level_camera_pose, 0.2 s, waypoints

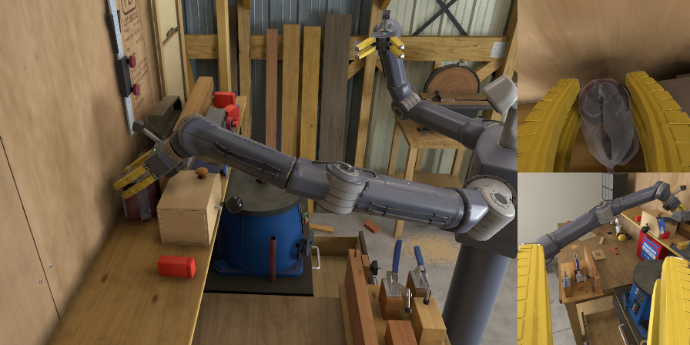R 398 421 1511, -34 7 -94, -93 11 34, 110. L -335 588 962, -80 59 8, 11 0 99, 47. Camera 1972, 0 50 86, 100 1 0
R599605628466507406407511534110 L416647491420559508511500599047

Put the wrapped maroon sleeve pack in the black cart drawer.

L417643490419558509511500599046
